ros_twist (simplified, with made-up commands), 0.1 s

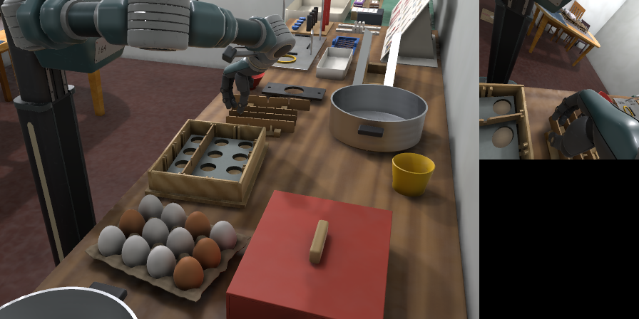R 404 69 86, -4 0 -100, -80 59 4, 19, tips 15 30 124, 24 64 125, 7 64 125, -10 40 65, -22 40 58. Base. Camera 747 -964 566, -27 82 -50, 95 31 0

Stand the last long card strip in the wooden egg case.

twist: {linear: {x: 0.040, y: 0.238, z: -0.002}, angular: {x: 0.00, y: -0.04, z: -1.02}}
gripper: {position: 0.019}
thumb: {thumb_x: 0.000, thumb_y: 0.000, thumb_z: 0.000}
index: {index_x: 0.000, index_y: 0.000, index_z: 0.000}
middle: {middle_x: 0.000, middle_y: 0.000, middle_z: 0.000}
ring: {ring_x: 0.000, ring_y: 0.000, ring_z: 0.000}
little: {little_x: 0.000, little_y: 0.000, little_z: 0.000}
cmd_vel: {linear: {x: 0.000, y: 0.000}, angular: {z: 0.00}}
